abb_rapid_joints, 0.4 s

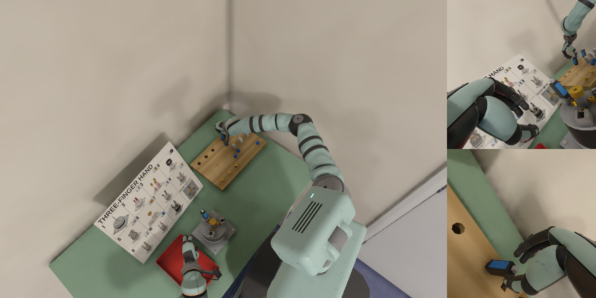R joints 66 67 -81 73 64 -50 61, 602 -452 880, -3 -26 -97, 99 -14 0, 28, tips 13 19 104, 20 60 105, 5 60 105. L joints 63 73 -84 140 5 -46 115, 390 85 978, 23 -46 -86, -79 42 -44, 24, tips 13 -21 104, 18 -58 105, 4 -58 105. Torso joints 283. Base. Camera 130 259 2086, 30 -44 -85, -84 -54 -1
T_ROB_R: MoveAbsJ [65.7,66.6,-81.2,72.5,64.4,-50.4,60.8], vmax, fine, tool0;
T_ROB_R: g_MoveTo 28.1;
T_ROB_R: Set_thumb [12.7,18.9,104.3];
T_ROB_R: Set_index [19.8,59.6,105.0];
T_ROB_R: Set_middle [5.1,59.7,105.2];
T_ROB_L: MoveAbsJ [62.6,72.5,-84.2,139.8,5.2,-45.8,115.3], vmax, fine, tool0;
T_ROB_L: g_MoveTo 24.3;
T_ROB_L: Set_thumb [12.7,-20.8,104.4];
T_ROB_L: Set_index [17.8,-57.7,105.5];
T_ROB_L: Set_middle [3.5,-57.6,105.1];
Set_torso [282.7];
Set_base [0.0,0.0,0.0];

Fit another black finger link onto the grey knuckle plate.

T_ROB_R: MoveAbsJ [63.5,63.8,-81.2,69.2,61.3,-47.7,61.3], vmax, fine, tool0;
T_ROB_R: g_MoveTo 24.2;
T_ROB_R: Set_thumb [12.7,21.4,104.3];
T_ROB_R: Set_index [19.8,58.6,105.0];
T_ROB_R: Set_middle [5.1,57.6,105.2];
T_ROB_L: g_MoveTo 24.1;
T_ROB_L: Set_thumb [13.1,-20.7,104.1];
T_ROB_L: Set_index [17.7,-57.5,106.2];
T_ROB_L: Set_middle [3.5,-57.8,105.2];
Set_base [0.1,-0.1,0.0];
